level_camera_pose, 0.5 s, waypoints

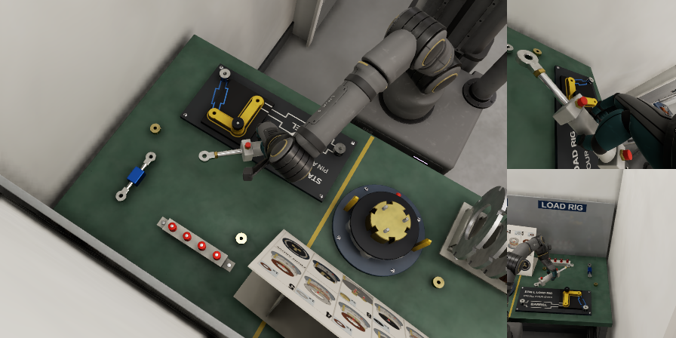R 66 954 390, 0 100 0, -21 0 98, 25, tips 14 20 104, 19 57 105, 3 58 105. Base. Camera 1066, 4 94 33, 100 -4 0
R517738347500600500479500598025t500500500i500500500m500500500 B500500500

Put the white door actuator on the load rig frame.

R537739366500600500532500595010t502525491i498483494m501491497
